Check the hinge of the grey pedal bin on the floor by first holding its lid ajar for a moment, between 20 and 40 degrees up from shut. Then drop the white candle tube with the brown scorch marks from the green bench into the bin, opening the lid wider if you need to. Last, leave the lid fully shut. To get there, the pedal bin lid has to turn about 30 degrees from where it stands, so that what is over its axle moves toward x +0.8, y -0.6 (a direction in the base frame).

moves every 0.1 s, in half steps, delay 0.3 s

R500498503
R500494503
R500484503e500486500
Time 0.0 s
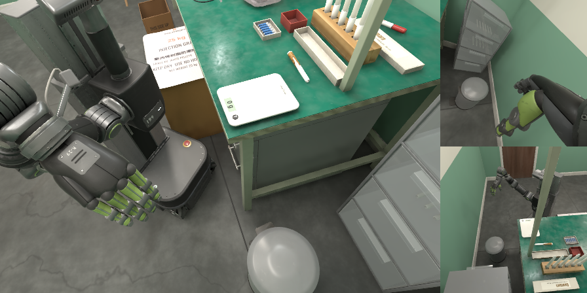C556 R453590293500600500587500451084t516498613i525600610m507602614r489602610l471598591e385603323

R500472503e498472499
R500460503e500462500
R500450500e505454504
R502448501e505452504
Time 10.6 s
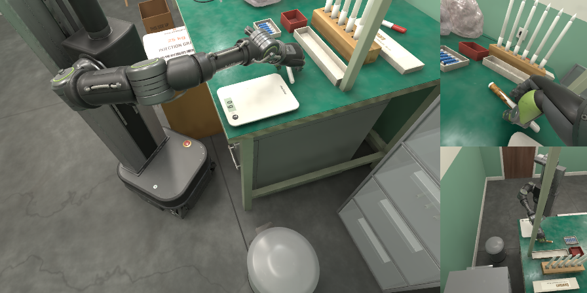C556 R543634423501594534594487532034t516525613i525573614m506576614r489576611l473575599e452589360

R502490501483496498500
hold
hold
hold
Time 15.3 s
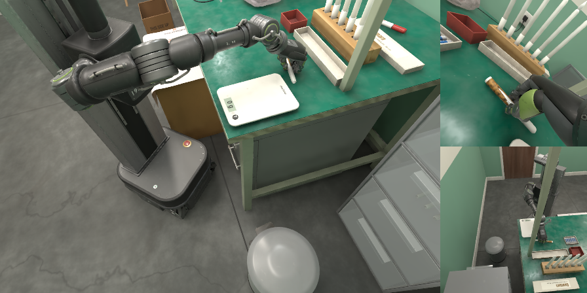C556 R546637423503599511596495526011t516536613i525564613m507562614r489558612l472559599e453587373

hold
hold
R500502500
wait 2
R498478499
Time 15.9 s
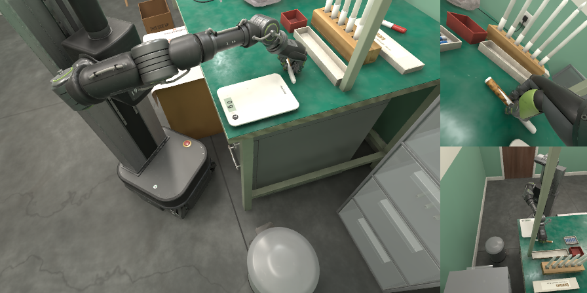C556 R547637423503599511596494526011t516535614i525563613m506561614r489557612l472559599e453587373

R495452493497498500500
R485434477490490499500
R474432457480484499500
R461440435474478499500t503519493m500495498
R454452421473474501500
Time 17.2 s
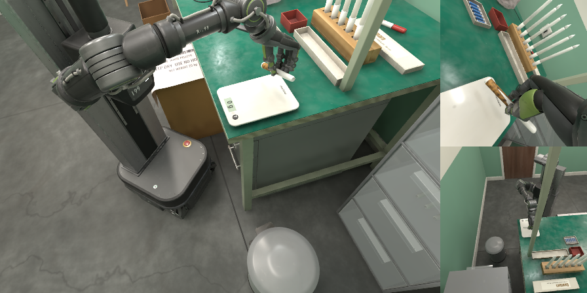C556 R529614390505597475581511557011t516535614i525563613m506561614r489557612l472559599e439569349

R460500405474472506500e464510453
R461504404475472508500e463510457
R463506405476472506500e464512462
R464508403476470506500e463514463
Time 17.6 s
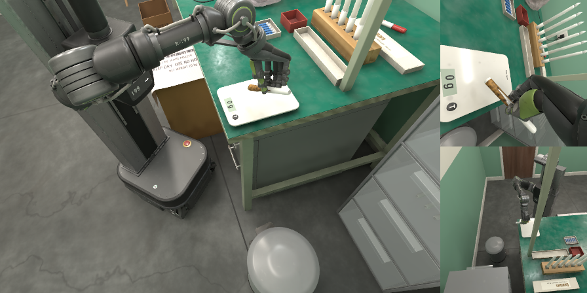C556 R520611369510590458567525570011t516535614i525563613m506561614r489557612l472559599e430568339

R463510402477470509500e465514467
R464510403477470509500e466514469
R463512405477470509500e465516470
R465516406477470509500e467518474
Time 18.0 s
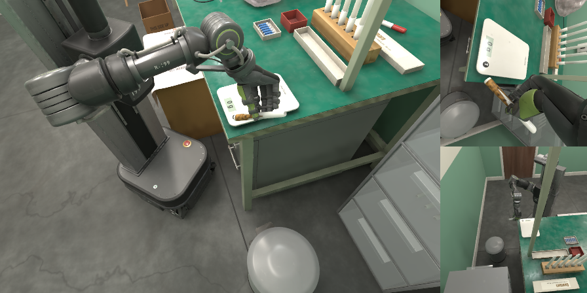C556 R512612348517582446550541577011t516535614i525563613m506561614r489557612l472559599e422571330

R466526408478470510500e468520475
R468536412478470510500e470522477
R470550419480470511500e473526479
R475564428481470510500
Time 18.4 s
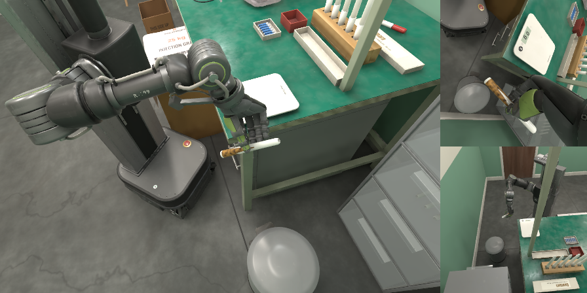C556 R504615326525574437529556578011t516535614i525563613m506561614r489557612l472559599e414575323

R480576443481470510500
R484588457481468513500
R491596474481468513500
R495600488481470513500e509530492
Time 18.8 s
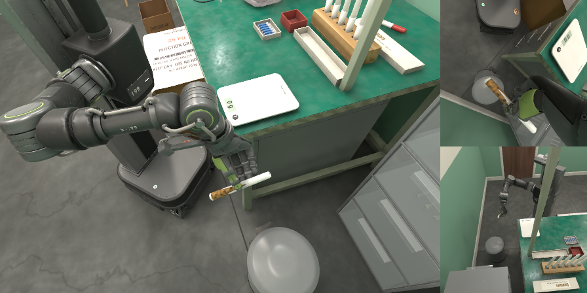C556 R498626308535566434507568573011t516535614i525563613m506561614r489557612l472559599e408580318

R498602499483468514500e518532494
R502604507484468513500
R504604511485470511500
R505604512488474511500
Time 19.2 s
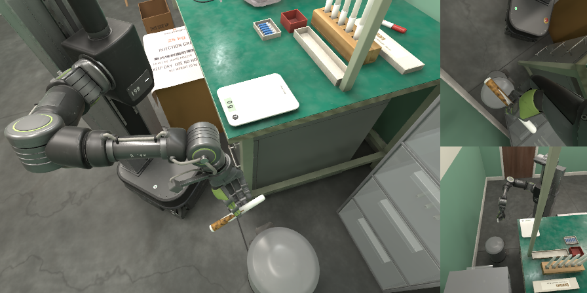C556 R496646301544561434484577561011t516535614i525563613m506561614r489557612l472559599e408586316

R507604514492482509500e542538510
R507604519496492505500e539548510
R509606523t504519493r500497499
R513604527498498499500
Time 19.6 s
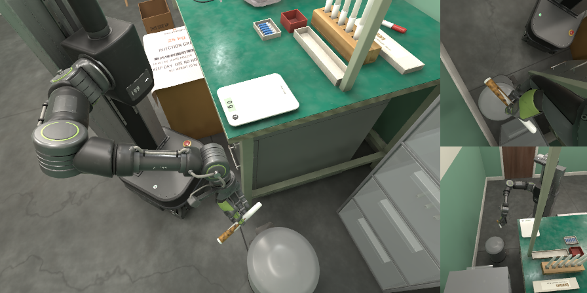C556 R497670302553559439464581547011t516535614i525563613m506561614r489557612l472559599e415592317

R517600536
R522596542
R525594548e549568545
R527592552e542574552
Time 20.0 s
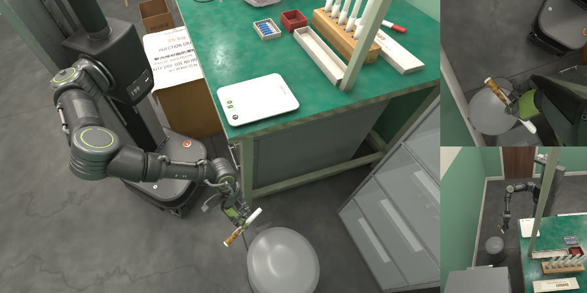C556 R499693307554559440460581543011t516535614i525563613m506561614r489557612l472559599e425603320

R527582552e536570557
R526572549
R521556540
R513538527
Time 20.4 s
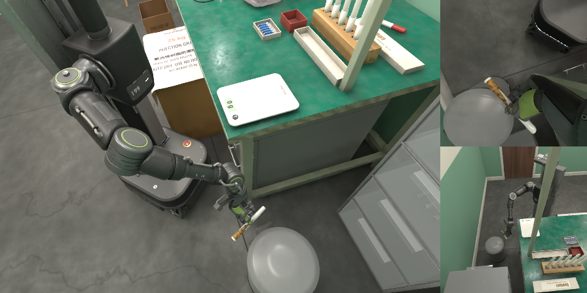C556 R504715316554559440460581543011t516535614i525563613m506561614r489557612l472559599e435617330

R507518514
R503504505
hold
hold
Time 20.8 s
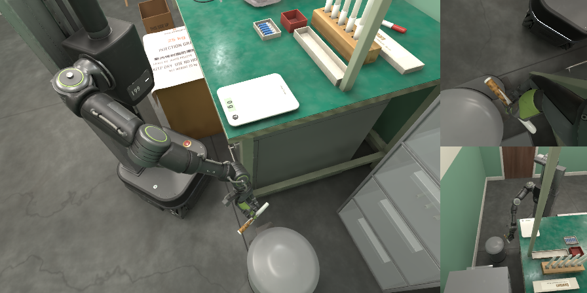C556 R509728325554559440460581543011t516535614i525563613m506561614r489557612l472559599e441629342

hold
hold
hold
R500496500
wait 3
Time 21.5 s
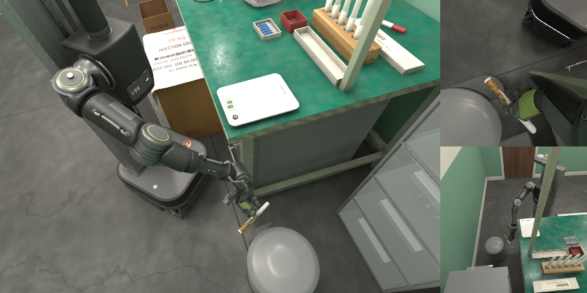C556 R509728325554559440461581543011t516535614i525563613m506561614r489557612l472559599e441630343

R500502500
R500514500e500518500
R499530502e498534499
R499544502e499546504
R502546501e501548508
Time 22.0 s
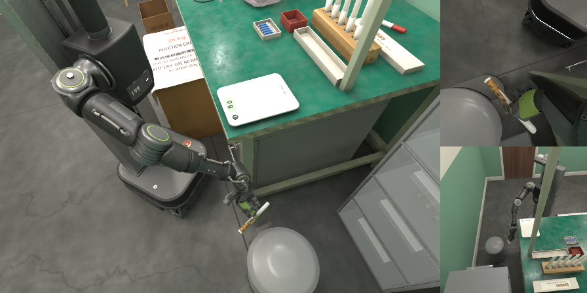C556 R509728325554559440460581543011t516535614i525563613m506561614r489557612l472559599e441630343

R500544503e500546506
R500538500500500500500e500540500
R500538500e502540501
R500536500e500538500
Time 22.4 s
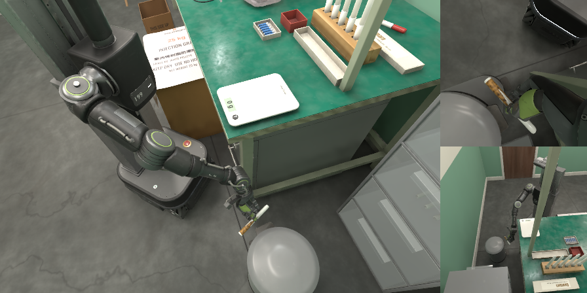C556 R509737325554559440461581543011t516535614i525563613m506561614r489557612l472559599e441639344

R500534503e500536497
R499530502e499532492
R500518500e499522489
Rt502518493e501508493
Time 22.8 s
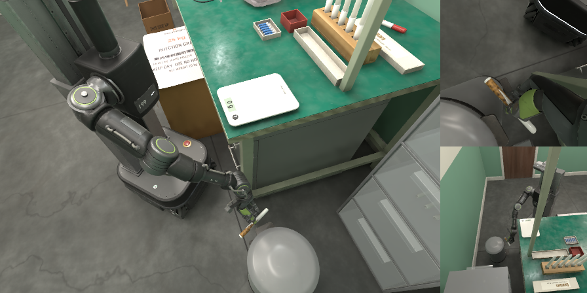C556 R509746325554559440460581543011t516535614i525563613m506561614r489557612l472559599e441648345

hold
hold
hold
hold
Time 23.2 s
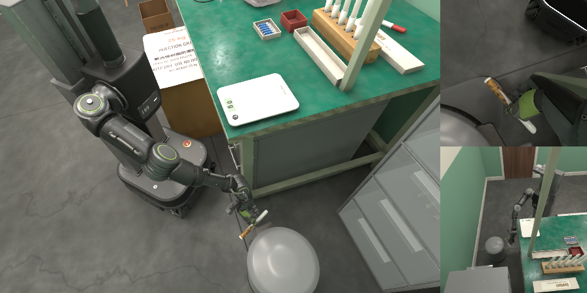C556 R509751325554559440460581543011t516535614i525563613m506561614r489557612l472559599e441652343

R505502494494500495500
R510504485488500490500
R515506479483500486500
R517504477482500482500
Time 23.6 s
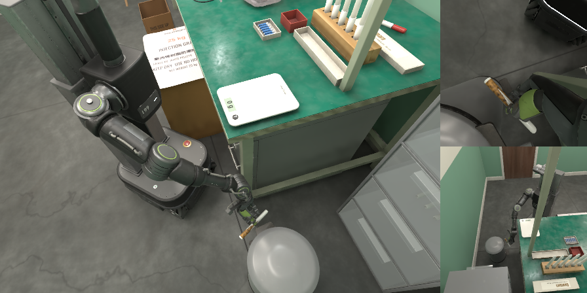C556 R510750325554558440461581543011t516535614i525563613m506561614r489557612l472559599e441652343

R514500480483500483500
R513492485486498485500
R507482492
R503470497497500497500
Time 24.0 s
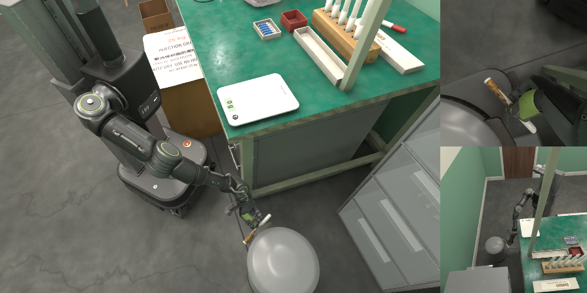C556 R513751320560544433471590533011t516535614i525563613m506561614r489557612l472559599e441654346

R500460497
R501450498
R502438494e497452463
R505432491
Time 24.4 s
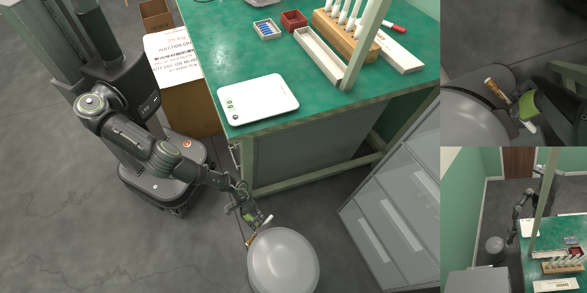C556 R514747318563537432475593528011t516535614i525563613m506561614r489557612l472559599e442651345

R507424485
R511420481
R515422476
R518428473t503518494r500496498
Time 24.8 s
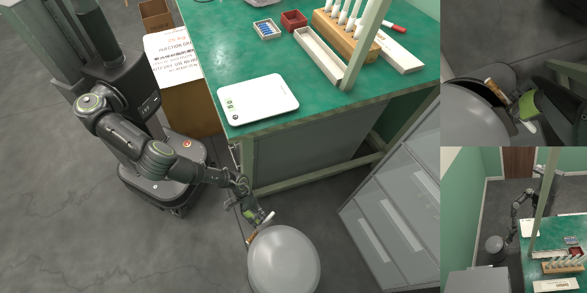C556 R515734317563537432475593528011t516535613i525563613m506561614r489557612l472559599e442641338

R515442476e490474487
R513458482e492486491
R506478490e497496495
hold
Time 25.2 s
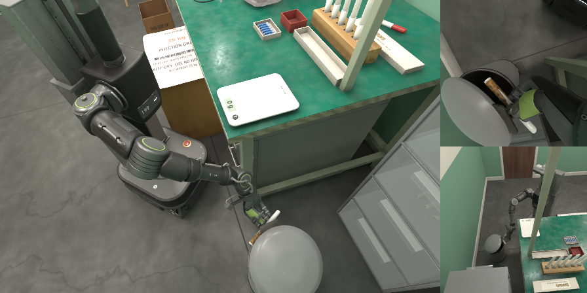C556 R518719312563537431475593528011t516535614i525563613m506561614r489557611l472559599e440630333

hold
hold
hold
hold
